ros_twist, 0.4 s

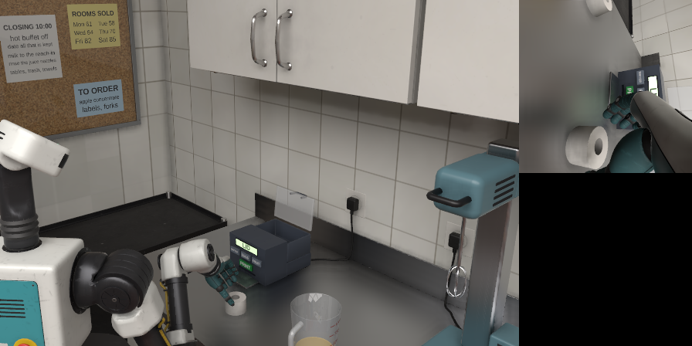R 418 -333 58, 13 -49 -86, 97 26 0, 75, tips 15 2 124, 21 92 125, 4 92 125, -12 92 122, -28 94 108. Camera -867 -512 840, 95 7 -32, 7 -100 0

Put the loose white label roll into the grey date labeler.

twist: {linear: {x: 0.009, y: -0.029, z: -0.057}, angular: {x: 0.00, y: 0.00, z: 0.00}}
gripper: {position: 0.072}
thumb: {thumb_x: 0.000, thumb_y: -0.003, thumb_z: -0.004}
index: {index_x: 0.000, index_y: -0.003, index_z: 0.000}
middle: {middle_x: 0.000, middle_y: -0.009, middle_z: 0.000}
ring: {ring_x: 0.000, ring_y: 0.000, ring_z: 0.000}
little: {little_x: 0.000, little_y: 0.000, little_z: 0.000}
